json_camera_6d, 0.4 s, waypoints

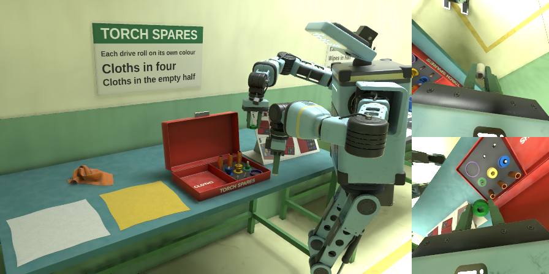R 219 -52 1510, -5 95 32, -99 -2 -10, 35. L 250 115 1175, -4 95 32, -25 30 -92, 18. Base. Camera 665, 4 -95 -32
{"right": {"position": [0.219, -0.052, 1.510], "rotation": [0.088, 0.322, -0.942, -0.995, -0.019, -0.100], "gripper": 0.035}, "left": {"position": [0.250, 0.115, 1.175], "rotation": [0.966, 0.121, -0.228, -0.254, 0.296, -0.921], "gripper": 0.018}, "base": [0.000, 0.000, 0.000]}

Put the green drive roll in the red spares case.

{"right": {"position": [0.202, 0.077, 1.536], "rotation": [0.088, 0.323, -0.942, -0.995, -0.018, -0.099], "gripper": 0.025}, "left": {"position": [0.250, 0.116, 1.176], "rotation": [0.966, 0.120, -0.229, -0.255, 0.296, -0.921], "gripper": 0.013}, "base": [0.000, 0.000, 0.000]}
